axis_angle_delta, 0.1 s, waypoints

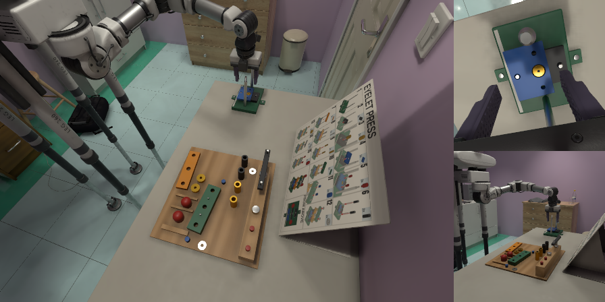R 712 253 107, 2 11 -99, 100 -8 1, 68. Base. Camera 851 -489 639, -19 56 -81, 97 26 -5

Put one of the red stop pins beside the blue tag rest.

position: 0.3 -8.1 2.7; rotation: 0.23 -0.01 -0.97 13.0; gripper: 2.8
base: 0.0 0.0 0.0
